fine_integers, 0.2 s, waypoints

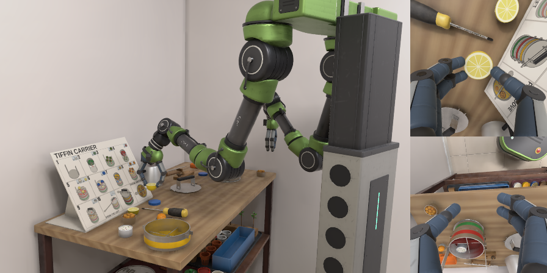R 469 -323 1031, -1 0 -100, -43 91 0, 56, tips 0 -37 145, 12 36 146, -12 36 147. L 616 269 924, -6 7 -100, 76 65 -1, 36, tips 0 27 145, 12 -28 147, -12 -24 146. Base. Camera -593 1052 1342, 74 -66 -15, -66 -75 2
46874,-32348,103102,6832,-30600,1,5556,0,-3689,14529,1151,3601,14637,-1152,3552,14666,61608,26913,92432,-12841,-27725,-494,3573,0,2690,14491,1151,-2809,14661,-1151,-2376,14564,0,0,0

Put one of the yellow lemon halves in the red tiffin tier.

46784,-32421,103123,6760,-30659,36,5579,0,-3716,14532,1152,3639,14707,-1152,3637,14669,61520,26847,92512,-12805,-27825,-568,2099,0,2099,14406,1152,-2074,14505,-1151,-2203,14519,5,-5477,-2206
